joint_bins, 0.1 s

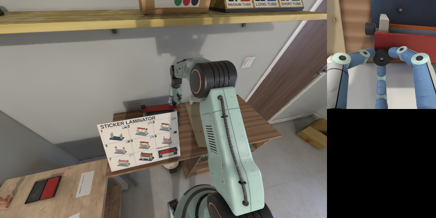R joints 5 41 73 0 61 -62, 604 -51 157, 0 0 -100, 54 84 0, 28, tips 0 -21 146, 20 11 147, -20 11 146. Torso joints 312. Base. Camera 46 188 715, 67 -19 -72, -27 -96 0

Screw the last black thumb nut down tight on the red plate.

128 128 128 128 128 128 18 128 134 126 121 124 124 134 124 124 128 128 128 128
